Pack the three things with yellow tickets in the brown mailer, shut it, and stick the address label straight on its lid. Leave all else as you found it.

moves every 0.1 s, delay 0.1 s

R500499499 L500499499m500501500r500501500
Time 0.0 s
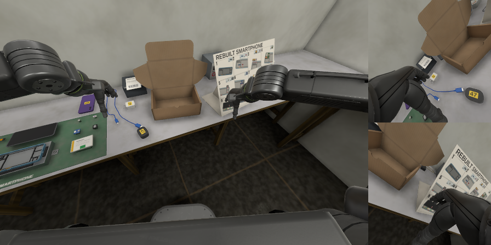C550 R550587340500600500497500600081t513490603i518589604m503590605r489590602l476588586e616535277 L438571330500600500503500400081t513510603i518411604m503410605r489410602l476412586e378526260

L499502502500499499500t500494501i500506501m500506500r500506500l500504502
L497506507501498498500t500489501i500511501m500512500r500512500l500509504
L492513516501496497500t500492501i500511501m500512500r500511500
L488521526502493495500t500495500i500504500m500505500r500505500l500505502
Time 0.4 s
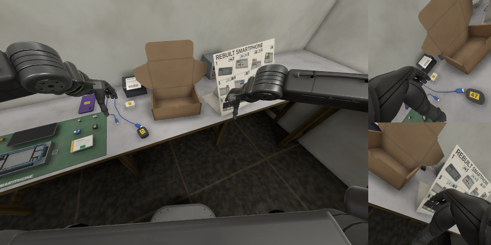C550 R550587340500600500497500600081t513490603i518589604m503590605r489590602l476588586e616535278 L437573333502600500505500400067t513501605i518421606m503421605r490421602l476420589e378527260

L484528535502490493500r500503500l500502501
L481533541503489491500t500491501i500503500m500501500e502518518
L480536544503488490500t500498500i500502500
R500500499 L479538545503488490500t500493500i500503500m500502500
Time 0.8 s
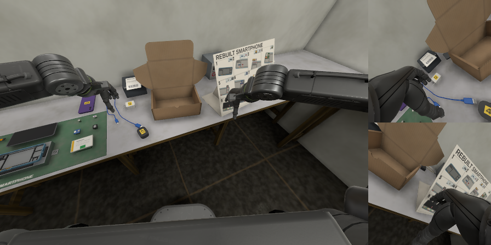C550 R550587340500600500497500600081t513490603i518589604m503590605r489590602l476588586e616535277 L432584346511599503517501401059t513496605i518424606m503423605r490424602l476422590e379532266

L479538546503487491500t500486499i500507500m500505500
L479538546504487491500t500502500i500499500m500501500l501502501
L480536544504487491500m500499500
L481534541504488491500i500496500e513514525
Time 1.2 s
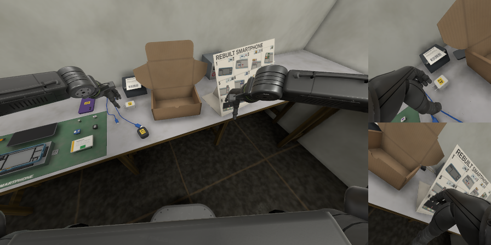C550 R550587340500600500497500600081t513490603i518589604m503590605r489590602l476588586e616535277 L425596362521597507531500405056t513494605i518425606m503425605r490424602l477423591e382537274

L484528535503490492500l500499500
L488521526503493494500
L492513516502495497500
L496506508
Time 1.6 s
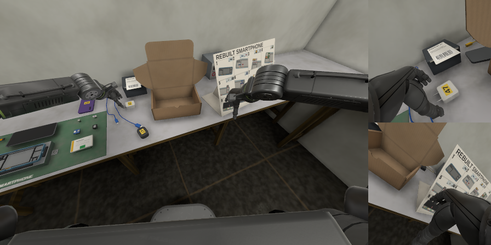C550 R550587340500600500497500600081t513490603i518589604m503590605r489590602l476588586e616535277 L421604372528595512540500408060t513497605i518424606m503424605r490424602l477422591e386540280

hold
hold
hold
hold
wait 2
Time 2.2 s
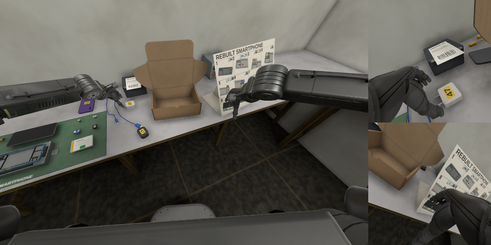C550 R550587340500600500497500600081t513490603i518589604m503590605r489590602l476588586e616535277 L421605373528595513541500409060t513497605i518424606m503424605r490424602l477422591e386541281

L501498498
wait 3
Lt500502500i500499500m500501500l500501500
L503501500t500497500i500503500m500504500r500504500l500503501
L507503501500501500500t500497500
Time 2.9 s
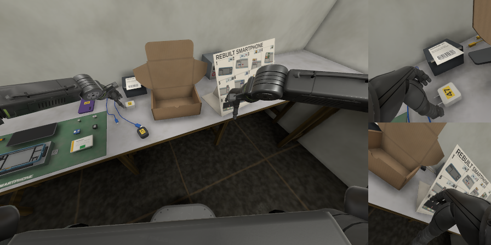C550 R550587340500600500497500600081t513490603i518589604m503590605r489590602l476588586e616535277 L421605373528595513541500409061t513498605i518424606m503425605r490424602l477424591e386540281

L514507503i500503500
L519510505t500499500i500499500
L520513506500501500500t500492500i500504500m500503500
L518513505t500501500i500499500m499500500
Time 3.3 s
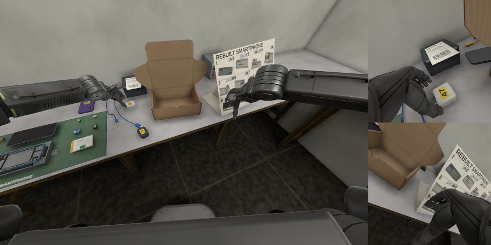C550 R550587340500600500497500600081t513490603i518589604m503590605r489590602l476588586e616535277 L426607374528595512540500408055t513494605i518426606m503428605r490427602l477427592e389542284

L512511503500502500500t500493500i500504500m500502500
L507508501t500502500i500500499m500498500l499497499
hold
L501502499t500504499i500499500
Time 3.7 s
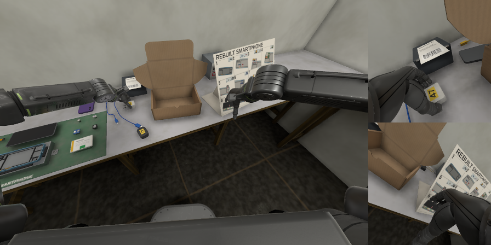C550 R550587340500600500497500600081t513490603i518589604m503590605r489590602l476588586e616535277 L430611375528595512539500408049t513491605i518429605m503429605r490427602l477426592e391543286

hold
Lt500499500i500504501m500503500r500503500l500501500
Lt500493500i500510500m500509500r500508500l500507500
Lt500488500i500511500m500512500r500512500l500510500
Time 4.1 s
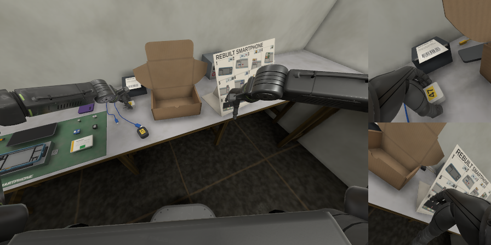C550 R550587340500600500497500600081t513490603i518589604m503590605r489590602l476588586e616535277 L430611375528595512539500408050t513493605i518430606m503429605r490429602l477428592e391543286

Lt500489500m500512500r500511500
Lt500495500i500503500m500505500r500505500l500507499
Li500503499m500500499r500501500l500505499
Lt500486497i500507498m500501498r500501500
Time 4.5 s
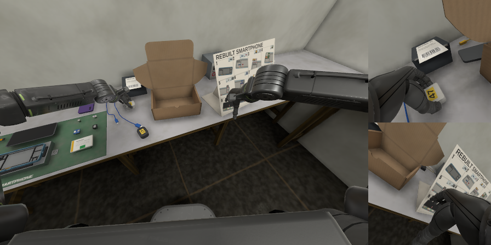C550 R550587340500600500497500600081t513490603i518589604m503590605r489590602l476588586e616535277 L430611375528595512539500408037t513487605i518438606m503438606r489439602l477439592e391543286

Lt501477494i500511497m500504498r500502499
L500499499t501477494i500512497m500506498r500503499
L498496498t501477494i500514497m501508498l500502500
L496493497
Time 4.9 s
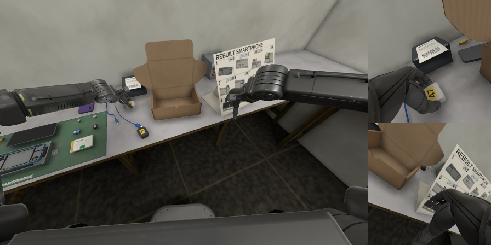C550 R550587340500600500497500600081t513490603i518589604m503590605r489590602l476588586e616535277 L430611375528595512539500408035t514485604i518438605m503437605r489438602l477441591e391543286

L490488494t500478494i499514497e495492493
L485484491m500507499
L487478488
L496473486
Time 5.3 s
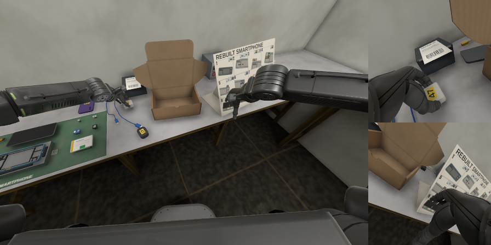C550 R550587340500600500497500600081t513490603i518589604m503590605r489590602l476588586e616535277 L426608374528595512539500408035t513485604i517438605m504438605r489438602l477443591e388541283

L512466484
L528460484500502500500
L542458484500503500500e505480501
L552459485500505500500e511478507
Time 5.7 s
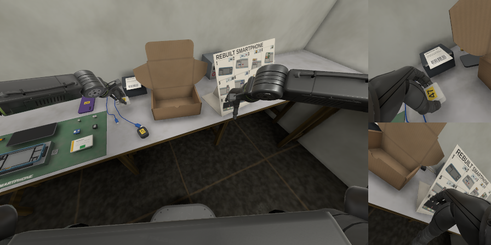C550 R550587340500600500497500600081t513490603i518589604m503590605r489590602l476588586e616535277 L431596369528595512538500407035t513485604i517438605m503438605r489438602l477443591e387536280

L558463488500506500500e517478514
L562469491500506500500e523479519
L566476495500506499500e529482525
L568484499500506499500e535486529
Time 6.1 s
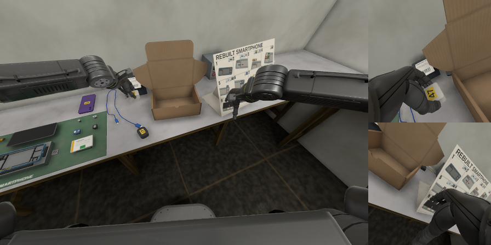C550 R550587340500600500497500600081t513490603i518589604m503590605r489590602l476588586e616535277 L450585365529595510532500405035t513485604i517438605m503438605r489438602l477443591e394529285

L569492503500507500500e540491532
L569499507500507500500e545495534
L569504512500507500500e549500534
L568508515500506499500e552504533
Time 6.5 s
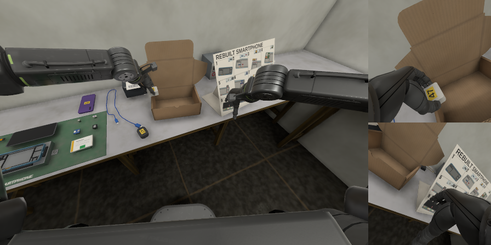C550 R550587340500600500497500600081t513490603i518589604m503590605r489590602l476588586e616535277 L473582366529595508525500403034t513485604i517438605m503438605r489438602l477443591e408526296

L565509518500506499500t499478494m500507498r501503499e553509530
L560509520501506499500e552511526
L548506517501505499500
L534504513
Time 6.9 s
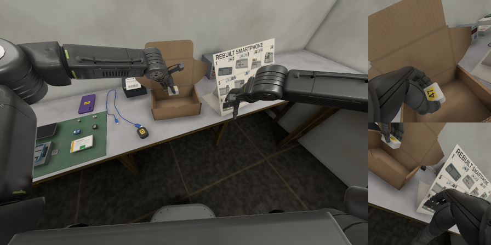C550 R549587340500600500497500600081t513490603i518589604m503590605r489590602l476588586e615535277 L494585372530595505518500402035t512485604i517439605m503438605r490438602l477443591e425529304

L518501508501502500500
hold
L502499501
hold
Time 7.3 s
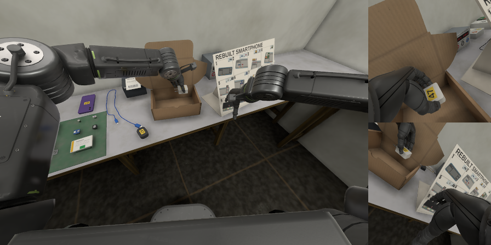C550 R549587340500600500497500600081t513490603i518589604m503590605r489590602l476588586e615535277 L501586374530595505516500401035t512485604i517439605m503438605r490438602l477443591e430530306

hold
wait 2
L498499499
L497499499
hold
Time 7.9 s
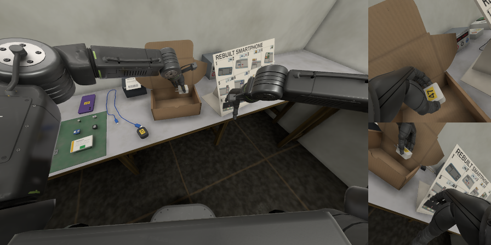C550 R549587340500600500497500600081t513490603i518589604m503590605r489590602l476588586e615535277 L501586375530595505515500401035t512485604i517439605m503438605r490438602l477443591e430530306

hold
hold
hold
L499505498
L499512498t501477494r500503500
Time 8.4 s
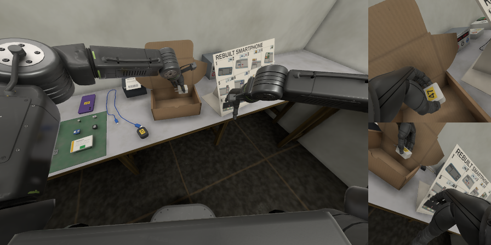C550 R549587340500600500497500600081t513490603i518589604m503590605r489590602l476588586e615535277 L501586375530595505515500401035t512485604i517439605m503438605r490438602l477443591e430530306

L499525499
L499535499e503516504
L499542499
L499544498
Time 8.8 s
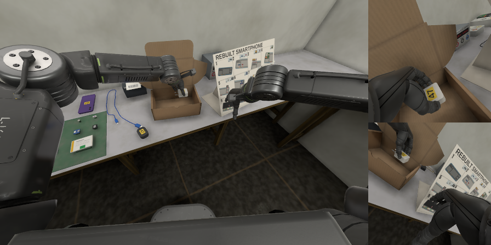C550 R549587340500600500497500600081t513490603i518589604m503590605r489590602l476588586e615535277 L501595375530595505515500401035t512485604i517439605m503438605r489438602l477443591e430535307

L499540498
L499533498
L499523499
L499514499t501483496i500510498m500505498
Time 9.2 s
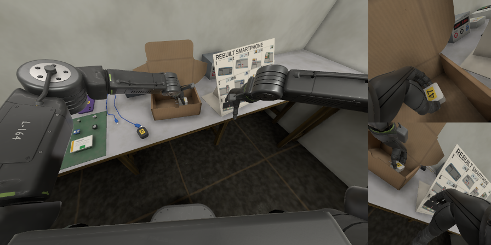C550 R549587340500600500497500600081t513490603i518589604m503590605r489590602l476588586e615535277 L501608374530595505515500401035t512485604i517439605m503438605r489438602l477443591e431542308

L499507499t500494500i500503500m500502500r500501500
Lt500501500i500499500m500499500r500499500l500499500
Lt500501500i500499500m500499500r500498500l500498500
Lt500501500i500498500m500498500r500498500l500497500
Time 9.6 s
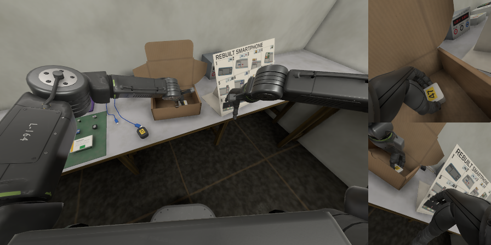C550 R549587340500600500497500600081t513490603i518589604m503590605r489590602l476588586e615535277 L501611374530595505515500401038t512487604i517437605m503437605r489437602l477442591e432543309

Lt500502500i500498500m500497500r500497500l500497500
Lt500505500i500495500m500494500r500494500l500493500
Lt500505500i500493500m500493500r500492500l500487500
hold
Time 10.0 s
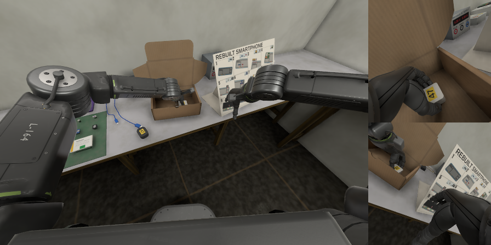C550 R549587340500600500497500600081t513490603i518589604m503590605r489590602l476588586e615535277 L501611374530595505515500401048t512492604i518432605m503431605r489431603l477433592e432543309

Ll500494500
L499498499
L499493499l500499500
L499485499e500491499
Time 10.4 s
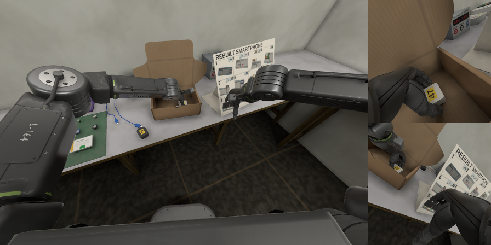C550 R549587340500600500497500600081t513490603i518589604m503590605r489590602l476588586e615535277 L501610374530595505515500401052t512493604i518429605m503429605r489428602l477427592e431543309

L499472499t500499500e500482498
L499461498
L497453497500501500500
L494452494500503501500t500503500i500497500m500497500r500498500l501500500
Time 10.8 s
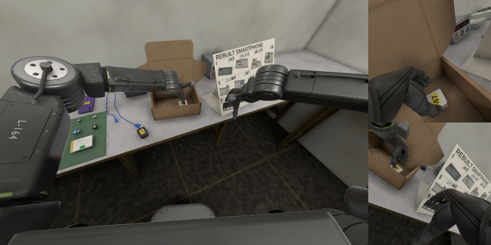C550 R549587340500600500497500600081t513490603i518589604m503590605r489590602l476588586e615535277 L501599374530595505515500401051t512493604i518429605m503429605r489428602l477427592e430536307

L487459487501507502500t500506500i500494500m500494500r500495500l501497500
L478469478501512503500
L470479469502517504500e459483480
L465486462502520505500l499497499
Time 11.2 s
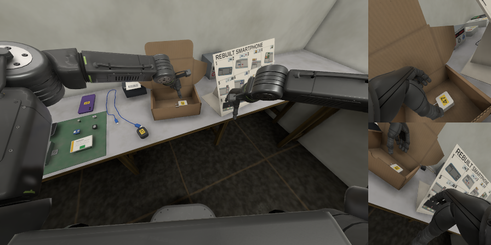C550 R549587340500600500497500600081t513490603i518589604m503590605r489590602l476588586e615535277 L495588369528596503504502400062t512498604i518424605m503423605r489423602l477424591e420529303

L464490457502522506500
L465492454502522507500
L467493452502523507500
L468494450502523507500e458495465
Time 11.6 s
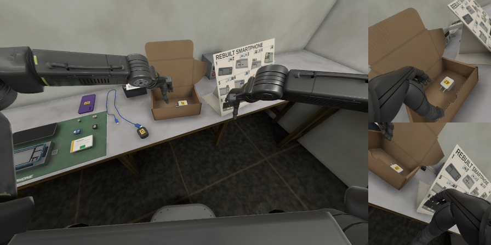C550 R550587340500600500497500600081t513490603i518589604m503590605r489590602l476588586e616535277 L483585354521598500479505402063t512499604i518423605m503423605r489423602l476421590e404527293

L469496450502523507500
L470500450501523507500
L469507452501523507500
L469515456501523507500
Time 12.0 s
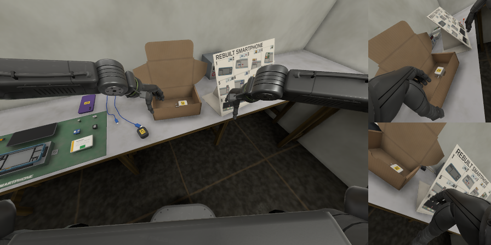C550 R550587340500600500497500600081t513490603i518589604m503590605r489590602l476588586e616535277 L472584339513599499454505411063t512499604i518423605m503423605r489423602l476421590e391527281

L468525465502523506500
L469534474502523506500e478519475
L470541485502522506500
L473543492502521506500
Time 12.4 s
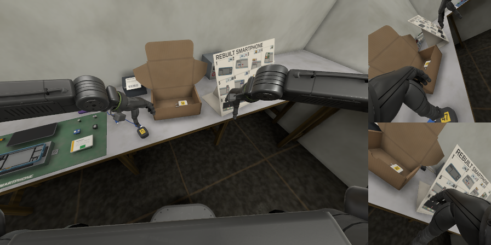C550 R550587340500600500497500600081t513490603i518589604m503590605r489590602l476588586e616535278 L461594329506600499432503427063t512499604i518423605m503423605r489423602l476421590e382533272

L479537498501517505500
L485527500501512504500e497518500
L491516501e498514501
hold
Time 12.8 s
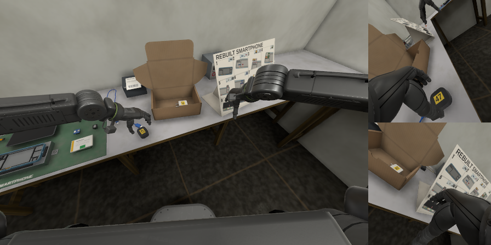C550 R550587340500600500497500600081t513490603i518589604m503590605r489590602l476588586e616535277 L455605329501600500421501439063t512499604i518423605m503423605r489423602l476421590e380539271

hold
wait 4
L501499499
L502499499
hold
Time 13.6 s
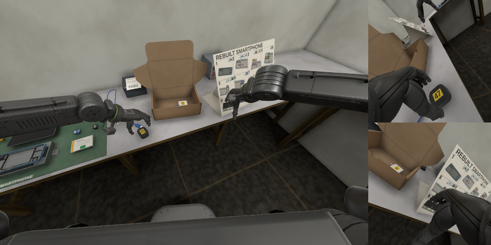C550 R550587340500600500497500600081t513490603i518589604m503590605r489590602l476588586e616535278 L455606330500600500421500439063t512499604i518423605m503423605r489423602l476421590e380540271

hold
hold
hold
L501503498t500498500m500501500r500504500l500504501
L501508498500501500500t501493500i500503500m500502500
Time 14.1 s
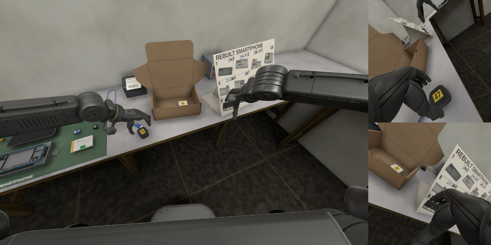C550 R550587340500600500497500600081t513490603i518589604m503590605r489590602l476588586e616535278 L455606330500600500421500439063t512499604i518423605m503423605r489423602l476421590e380540271

L502514497t500498500i500502500r500501500
L502517498t500496500i500502500r500501500
L502516498t500488500i500506500m500505500
L501511498t500498500i500501500m500501500
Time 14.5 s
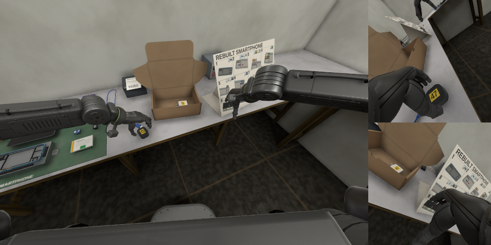C550 R550587340500600500497500600081t513490603i518589604m503590605r489590602l476588586e616535277 L456610329500600500420500440056t513494605i518426605m503425605r489426602l476425591e381542273

L501507498t500503500m500501500
Li500498500
hold
Lt500498500i500502500m500503500r500502500l500504500
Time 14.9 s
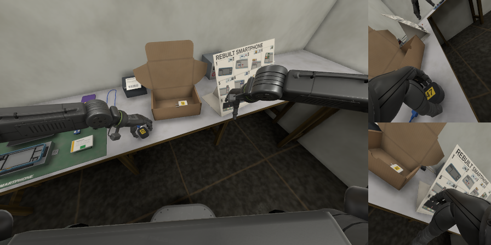C550 R550587340500600500497500600081t513490603i518589604m503590605r489590602l476588586e616535277 L456613329500600500420500440054t513494605i518427605m503427605r489427602l476425591e381543273

L500499499t500491500i500508500m500508500r500508500l500510500
Lt500489500i500511500m500512500r500512500l500513500
Lt500489500i500512500m500512500r500512500l500506500
Lt500498500i500501500m500500499r500505500l500502500
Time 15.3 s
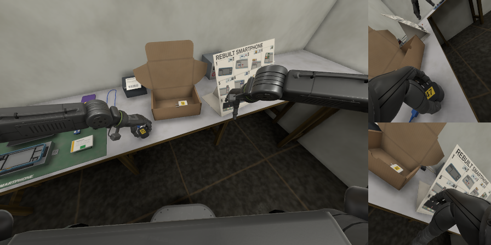C550 R550587340500600500497500600081t513490603i518589604m503590605r489590602l476588586e616535277 L456613329500600500420500440038t513486605i518436606m503436606r489438603l476437591e381543273

Lt501489498i500502499m501500499
Lt501480495i500506498m501501498r500499500
Lt501478495i500510498m500505499r500501499
L500499499t501479494i500514497m500509498r501505499
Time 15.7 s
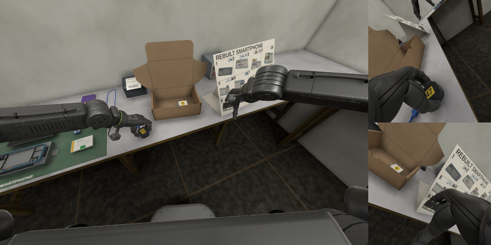C550 R550587340500600500497500600081t513490603i518589604m503590605r489590602l476588586e616535277 L456613329500600500420500440036t513483604i518434605m503434605r489437603l476437591e381543273

L500495499l501503500
L500490499
L499479501500498500500i499513498
L499469503500496500500
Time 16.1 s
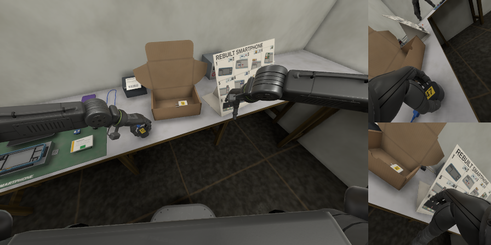C550 R550587340500600500497500600081t513490603i518589604m503590605r489590602l476588586e616535277 L456610329500600500421500439036t514484604i518436605m503436605r490439602l477440591e381542272

L500457509500491500500
L504450516500488500500e506476503
L512450526500484500500e516472516
L521455535500483501500t499478495m500507499
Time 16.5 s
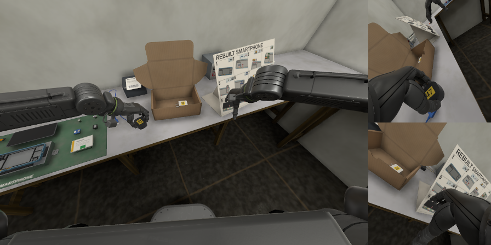C550 R550587340500600500497500600081t513490603i518589604m503590605r489590602l476588586e616535278 L457595334501600500429500430036t514484604i517436605m503436605r490439602l477440591e382535273

L530466543500481501500
L537477547500481500500
L541487551501481500500
L541495553501482500500
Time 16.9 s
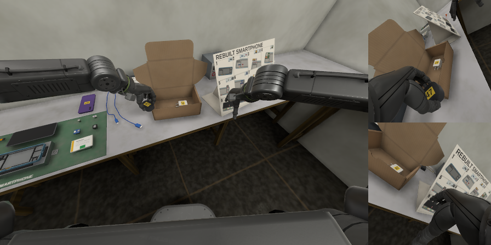C550 R550587340500600500497500600081t513490603i518589604m503590605r489590602l476588586e616535277 L468586349500600499445499416036t513485605i517436605m503436605r490439602l477440591e395527286

L537501553501483500500e554496542
L532504551502485500500e551501536
L523505542502489499500e541504527
L514504531502493499500
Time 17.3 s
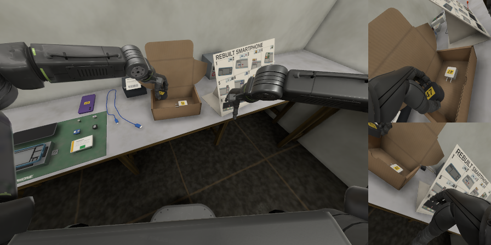C550 R549587340500600500497500600081t513490603i518589604m503590605r489590602l476588586e615535277 L479586366500600499461499408036t513485605i517436605m503436605r490439602l477440591e412527298

L506503518
hold
L500500502
hold
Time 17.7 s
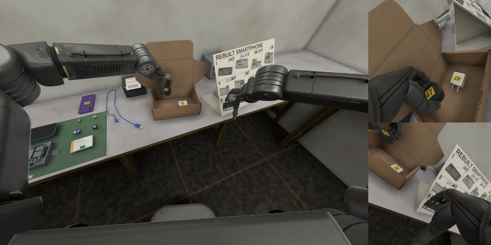C550 R549587340500600500497500600081t513490603i518589604m503590605r489590602l476588586e616535277 L481587371500600500464500407036t513485605i517436605m503436605r490439602l477440591e416528301

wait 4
L498500499
hold
hold
hold
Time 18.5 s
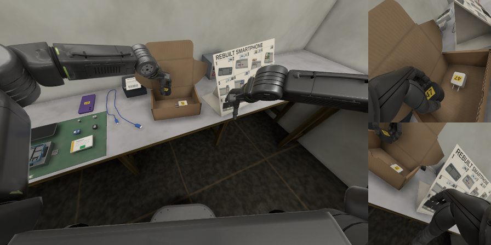C550 R550587340500600500497500600081t513490603i518589604m503590605r489590602l476588586e616535277 L481587371500600500464501407036t513485605i517436605m503436605r490439602l477440591e416528301

L500505499
L500512498
L500524498
L499534499
L499542499e505518507
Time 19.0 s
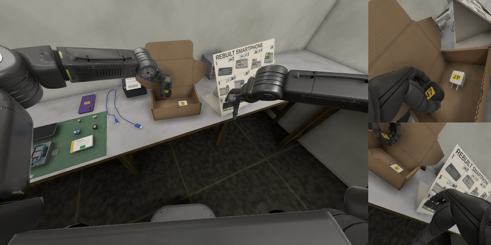C550 R549587340500600500497500600081t513490603i518589604m503590605r489590602l476588586e615535277 L481592371500600500464501407036t513485605i517436605m503436605r490439602l477440591e416531302

L499545499e507520508
L500541498500500500500e506520507
L500533498
L500523498
